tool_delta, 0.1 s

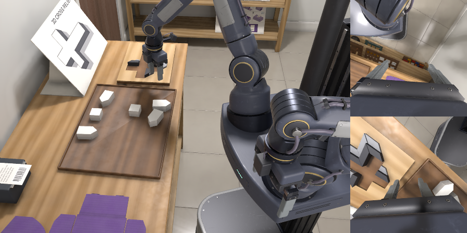R -90 854 1153, 0 100 0, 60 0 -80, 51. L 199 633 434, 0 100 0, 26 0 -97, 110. Base. Camera 930, -1 69 72, 100 1 0

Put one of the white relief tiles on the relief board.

R473553499500500532500 L500500500500500500500 B500500500
